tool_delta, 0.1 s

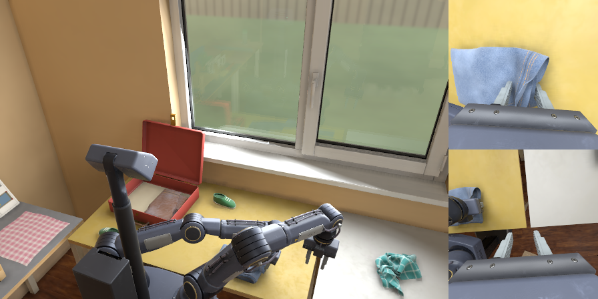R 294 1042 910, -9 100 4, 92 10 -39, 44. L 109 1224 1058, -25 96 11, 89 28 -37, 46. Base. Camera 1245, -2 52 85, 100 3 0

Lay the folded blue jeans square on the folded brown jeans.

R500500500 L501496504507499500490 B500500500
